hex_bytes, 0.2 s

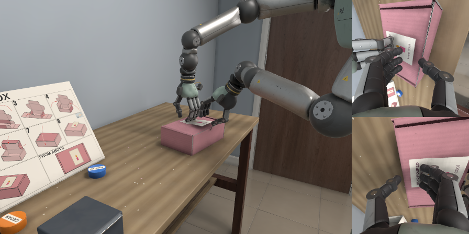R 47 324 1041, -3 100 2, 76 3 -65, 40, tips 0 -29 145, 23 29 147, 0 28 147, -23 27 147. L 139 304 955, -44 82 36, 64 57 -52, 35, tips 0 27 145, 23 -25 147, 0 -25 147, -23 -25 147. Base. Camera 423, 0 30 95, 100 -2 0

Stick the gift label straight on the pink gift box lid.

7CF82F79982680E7FEAB98008008008008008008008008008008008007368C86AC7EE7ED80E93D80085D80080079F7F48007AA7F48007AA801800800800
